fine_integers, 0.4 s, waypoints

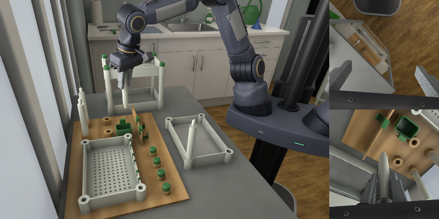R 439 -547 180, -2 -21 -98, 99 -12 1, 19. L 366 90 292, 0 0 -100, 0 100 0, 110. Base. Camera 991 -99 506, -76 -39 -52, -48 88 4
43882,-54715,18047,22318,19870,-2309,1883,36594,9038,29248,5,-31393,-23,11000,0,0,0

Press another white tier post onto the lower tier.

36506,-40879,16901,17847,23819,-1836,40,36615,9061,29239,4,-31408,-6,11000,-2,-4,-3
